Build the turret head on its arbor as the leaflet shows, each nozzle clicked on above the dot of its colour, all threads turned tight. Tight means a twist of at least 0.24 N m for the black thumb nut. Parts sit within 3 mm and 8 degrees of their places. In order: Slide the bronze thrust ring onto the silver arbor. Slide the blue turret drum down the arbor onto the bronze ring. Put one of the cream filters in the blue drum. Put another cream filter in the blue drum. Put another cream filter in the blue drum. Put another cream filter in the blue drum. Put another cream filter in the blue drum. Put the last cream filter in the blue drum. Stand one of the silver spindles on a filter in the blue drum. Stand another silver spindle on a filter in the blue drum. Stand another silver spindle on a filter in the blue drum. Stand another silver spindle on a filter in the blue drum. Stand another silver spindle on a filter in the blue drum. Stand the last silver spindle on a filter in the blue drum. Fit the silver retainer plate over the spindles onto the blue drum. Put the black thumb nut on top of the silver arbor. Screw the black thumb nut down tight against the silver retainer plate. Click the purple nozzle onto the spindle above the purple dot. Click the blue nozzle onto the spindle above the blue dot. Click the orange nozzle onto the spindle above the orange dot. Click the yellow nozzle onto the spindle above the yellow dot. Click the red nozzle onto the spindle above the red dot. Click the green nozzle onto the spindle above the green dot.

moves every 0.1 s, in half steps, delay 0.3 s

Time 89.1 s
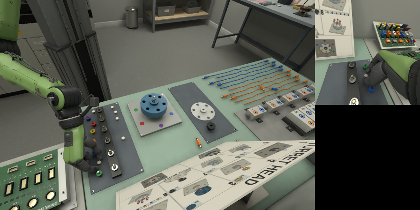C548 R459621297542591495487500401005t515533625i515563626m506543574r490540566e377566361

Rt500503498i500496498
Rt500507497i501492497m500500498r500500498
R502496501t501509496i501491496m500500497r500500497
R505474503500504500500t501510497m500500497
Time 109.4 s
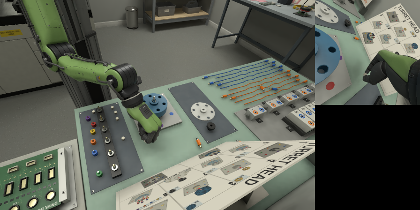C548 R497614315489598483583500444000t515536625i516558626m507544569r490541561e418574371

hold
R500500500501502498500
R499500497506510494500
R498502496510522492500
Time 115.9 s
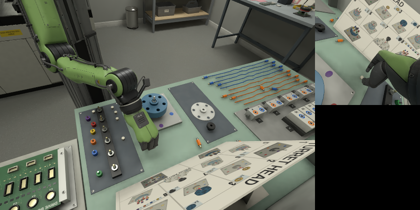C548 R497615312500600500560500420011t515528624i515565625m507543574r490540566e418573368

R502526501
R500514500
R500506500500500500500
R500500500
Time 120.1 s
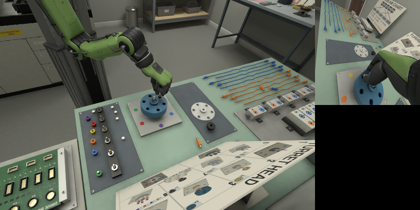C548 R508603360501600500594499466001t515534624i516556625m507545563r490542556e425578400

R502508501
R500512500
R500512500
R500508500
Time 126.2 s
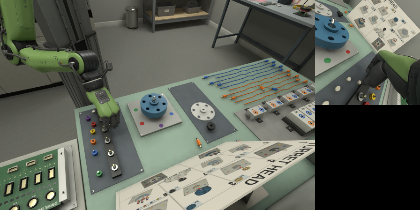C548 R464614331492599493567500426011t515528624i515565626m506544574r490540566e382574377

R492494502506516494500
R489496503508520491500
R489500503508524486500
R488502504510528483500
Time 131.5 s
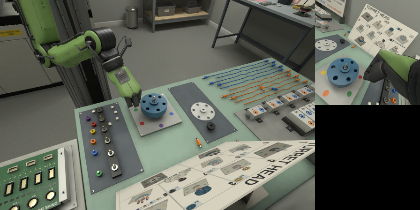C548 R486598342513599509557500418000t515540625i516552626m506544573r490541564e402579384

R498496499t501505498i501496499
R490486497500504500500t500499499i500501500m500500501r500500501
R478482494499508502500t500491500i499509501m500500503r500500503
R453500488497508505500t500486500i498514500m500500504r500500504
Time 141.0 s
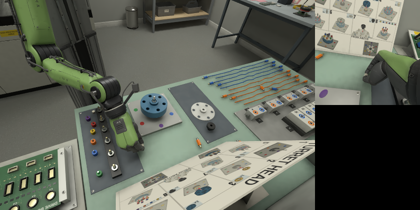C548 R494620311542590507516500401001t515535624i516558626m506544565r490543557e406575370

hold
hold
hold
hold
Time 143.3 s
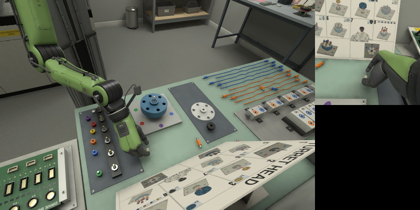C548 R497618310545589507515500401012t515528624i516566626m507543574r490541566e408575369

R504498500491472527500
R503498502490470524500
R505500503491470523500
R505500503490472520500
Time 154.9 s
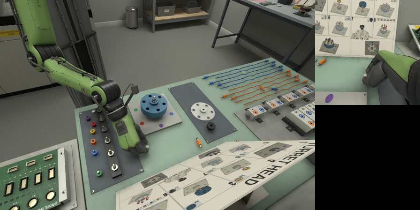C548 R496620312548587507515500401008t515530623i515565625m506543572r490540564e405576372

hold
R500498500500498504500
hold
hold
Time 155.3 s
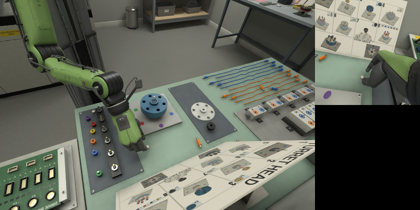C548 R494615312534594507522500402012t515528624i515566625m506543574r490540566e407575369

R511516502500498500500
R519530500500494500500
R516534500500494500500
R510526499
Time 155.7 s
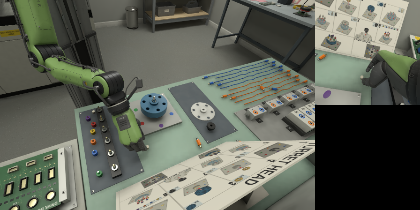C548 R495616312533594508523500403012t515528624i515566625m506543574r490540566e408575370

R503516499
R500506500
hold
hold
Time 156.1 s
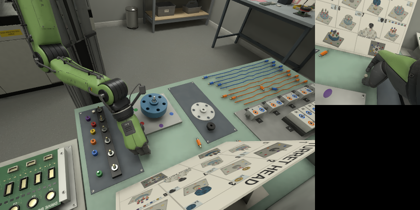C548 R497622312533594509525500403012t515528624i515566625m506543574r490540566e411575370

Rt500505500i500497500
hold
Rt500505500i500497500
Rt500504500i500496500
Rt500504500
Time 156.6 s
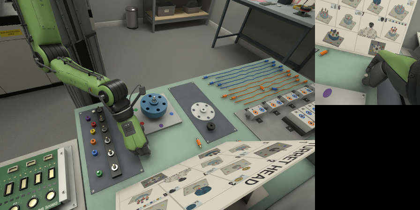C548 R497622312533594509525500403009t515530624i516564625m506543574r490540566e411575370

Rt500504500i500496500
Rt499504500i500496500
Rt499500500i500499500
Rt500504498i500496498m500500499r500500499
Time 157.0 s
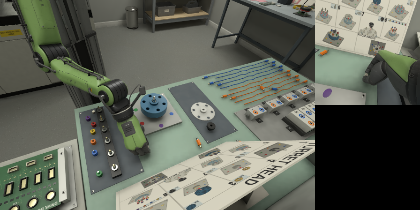C548 R497622312533594509525500403001t515535624i516560625m506543574r490540566e411575370

Rt501508497i501492497m500500497r500500497
R501486503t501509497
R501462505m500500497r500500497
R509438517m500500497r500500497
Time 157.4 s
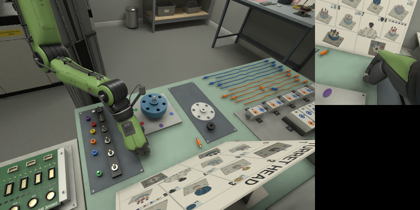C548 R497622312533594509525500403000t515536624i516559625m506543573r490540565e411575370

R516426535500496500500m500500497
R524428557500488500500m500500497r500500497
R529444576500480500500
R534456586500474500500m500500497r500501497
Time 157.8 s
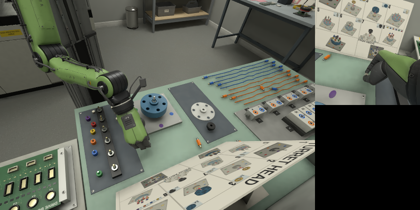C548 R498613314533594509525500403000t515537624i516559625m507543570r490540561e410575370

R537464590500472500500
R538470593500470500500m500500497r500501498
R538478593500470500500
R533494581500474500500
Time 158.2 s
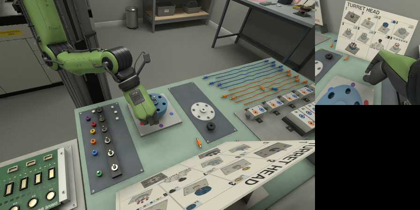C548 R504602330531594513540500408000t515537624i516559625m507544566r490541558e414577377

R526514562500480500500m500501498r500501499
R517526538500486500500
R508526519
R503518507
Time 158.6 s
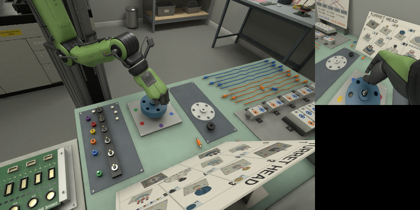C548 R510599347528594519557500418000t515537624i516559625m507544564r490542557e420579388

hold
hold
hold
R498504503
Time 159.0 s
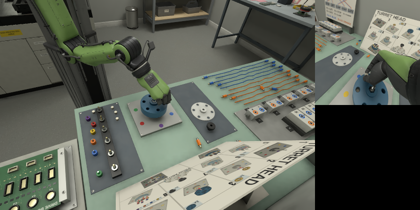C548 R512603351527594520561500420000t515537624i516559625m507545563r490543556e421579393

R498508503
R498512503
R499512502500500500500
hold
R500504500
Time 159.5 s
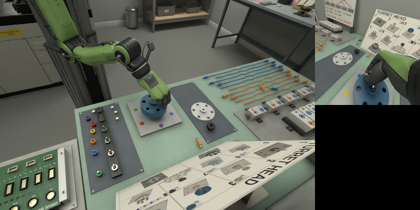C548 R512604351528594521561500420000t515537624i516559625m507545563r490543556e420579394

hold
hold
Rt501504499i501497499
R500504500t500499500i500499500
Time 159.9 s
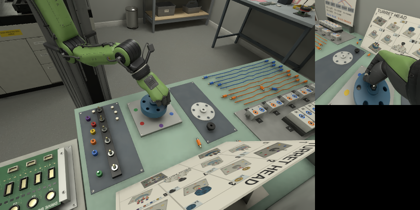C548 R512605351528594521561500420000t515537624i516559625m507545563r490543556e420579394

R500502500t500498500i500501500
R500496500t500497500i500502500
R497472498t500497500i500502499
R490446497500502500500
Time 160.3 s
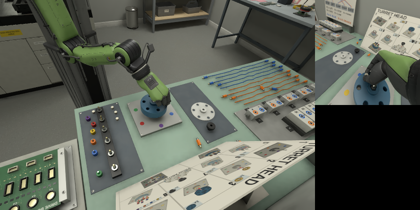C548 R512605351528594521561500420001t515536624i516560625m507545563r490543556e420579394

R469442493498504503500t500497500i500501500m500499504r500499504
R445456490496504507500r500499505
R422486486489498514500m500499508r500499505
R406512481485494521500t500498500i499501500r500499505
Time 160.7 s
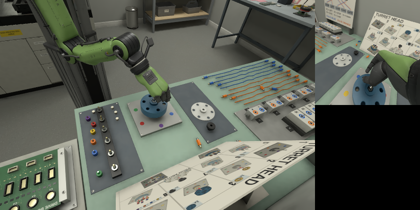C548 R510598351528594520560500420005t515533624i516562624m507545563r490543556e420579393

R399530481483490525500r500499505
R397536480481488524500m499500502
R399540481481486524500m499500502
R405544480481484524500m500500502r500500501
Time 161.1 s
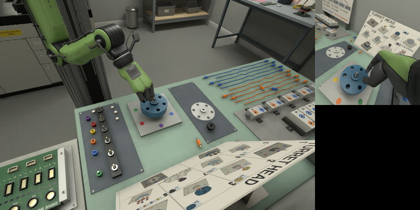C548 R493597347517598512561500421007t515531624i515563625m507543571r490541563e410580389

R423552484485486517500m500500502
R446558489491488511500m500501502
R471546494
R488530497499496502500
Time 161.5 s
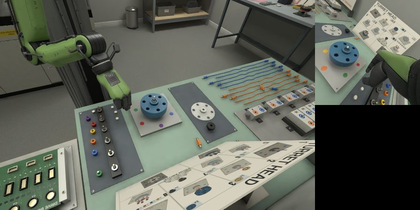C548 R470607343499600499570500428008t515530624i515564625m506543573r490540566e386577385

R498514499
hold
R500500500
R500500500500500500500
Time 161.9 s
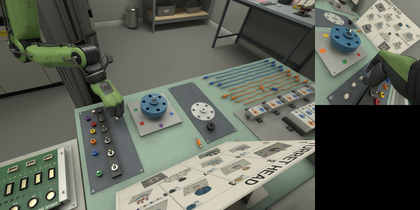C548 R466614342496600496572500431009t515530624i515564625m506544574r490540566e381576386

R500502500t500498501i500501501
R500516500500498500500
R500530500500496500500i500501500
R499534502
R500526500500498500500
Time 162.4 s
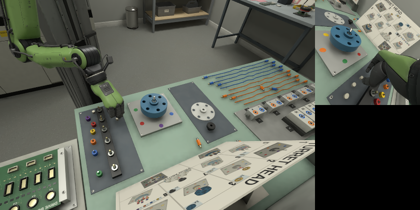C548 R466616342496600496573500431011t515529625i515565626m506544574r490540566e381576386

R500514500
hold
hold
hold
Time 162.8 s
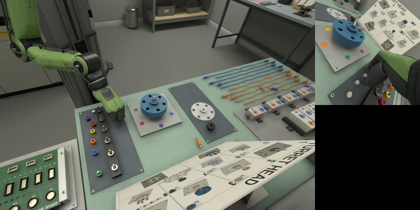C548 R466621342496600496574500433011t515528625i515565625m506544575r490540566e381576387

Rt500507499i500496500
hold
Rt500506500i500496500
Rt500504500i500495500
Rt500503500
Rt500504500i501495500
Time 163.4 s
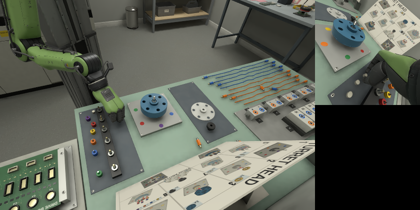C548 R466621342496600496574500433003t515534624i515561625m506544575r490540566e381576387

Rt500503499i500497499m500500499
Rt501507497i501493497m500500497r500500498
R502486501t501508497i501492497r500500497
R506462501500502500500t501509497i502491497m500500497
R523440500m500500497r500500497
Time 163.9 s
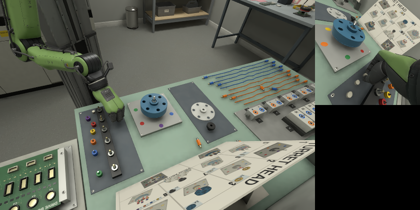C548 R466621342496600496574500433001t515536625i516559626m506544574r490540566e381576387

R546430502500498500500i501492498m500500497r500500497
R571436503500492500500m500500497
R590450503500484500500m500500497r500500497
R600466504500480500500
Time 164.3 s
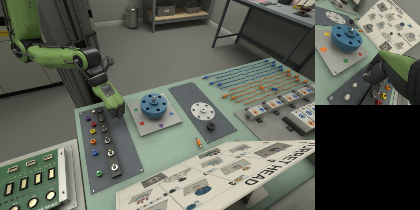C548 R468614342496600496573500432000t515536624i516558625m506544571r490540563e383577386

R605472505500478500500m500500497r500501497
R599480506500478500500
R593488505500480500500
R572500504500484500500m500500497r500501499
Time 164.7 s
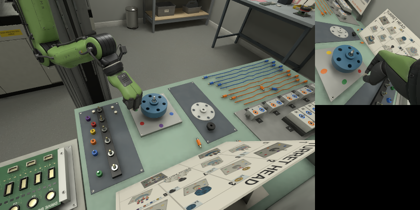C548 R488603342497600496581500441000t515536624i516558626m506544567r490541559e409579386

R545512504498490499500
R520516502
Rm500501499r500501499
R502502501500500500500
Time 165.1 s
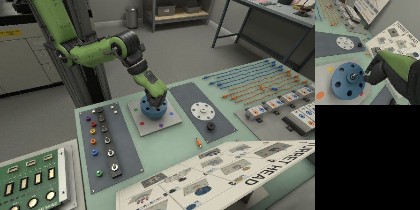C548 R505601343497600496588501452000t515536624i516558626m507544564r490542557e424577387

hold
hold
R499504502
R499508502
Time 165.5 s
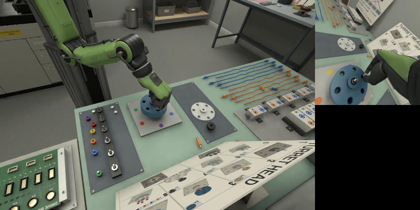C548 R506603343498600495588500453000t515536624i516558626m507545562r490543556e424577387

R499512502
R499512502
hold
R500502500
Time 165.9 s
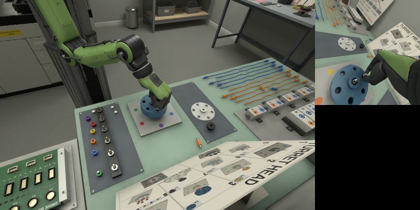C548 R506604343497600495588500453000t515536624i516558626m507545562r490543556e424578387

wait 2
R500502500500500500500t501504499i501496499
R500504500t500501500i500500501
R500502500t500499500i500502500
R498500499t500497500i500503500
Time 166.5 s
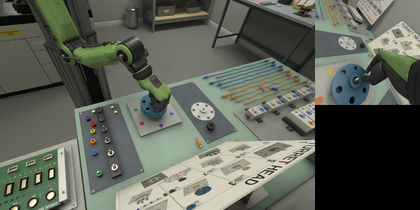C548 R506605343498600495588500453000t515536624i516558626m507545562r490543556e423578387

R490488501500502500500t500497499i499505499
R477476503t500497500
R450480510496502502500i499503500m500500502r500499503
R423496515493500503500m500497505r500498506
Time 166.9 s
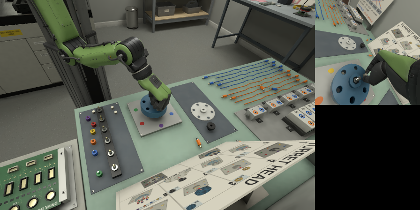C548 R506605343498600495588500453004t515534624i516560626m507545562r490543556e422578387

R404512517492498505500t500499500m500498508r500498508
R396520517490496505500m500498506
R395524519489496507500m500501506r500499504
R398526518489494507500
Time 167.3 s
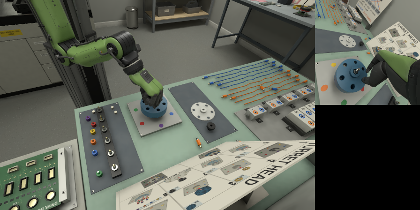C548 R494602345497600492588499452008t515531624i515564626m507543566r490541560e410580390

R408532517490494505500m500500502
R422538514492494505500m499500502r500500501
R451536508496496502500
R476530504499498502500
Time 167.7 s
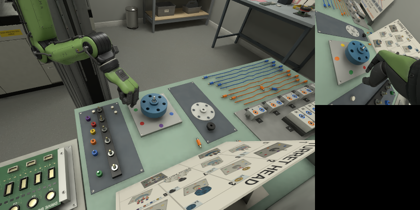C548 R472607349493598484590499456008t515531624i515564626m507544573r490540565e386578394

R495518501
hold
hold
hold
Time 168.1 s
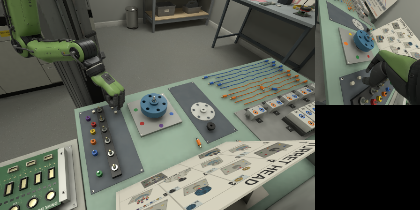C548 R463614350492598481591500458008t515531624i515564626m506543574r490540566e377576395

R500516500500498500500t500498500i500502499
R500532500
R499534502500498500500i500501500
R500524500500498500500
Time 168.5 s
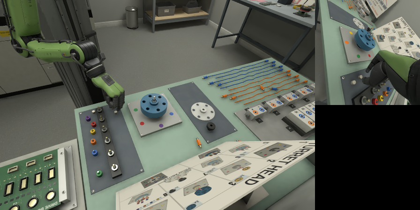C548 R463615350492598481591500458008t515530624i515564625m506543574r490540566e377576395

R500514500
hold
hold
hold
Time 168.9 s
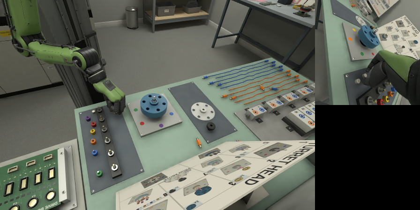C548 R463621350492598481591500459011t515529624i515565625m506543574r490540566e377576396

Rt500505500i500495500
hold
Ri500494500
Rt500504500i500494500
Rt500504500i501495500
Rt500501500i500495500
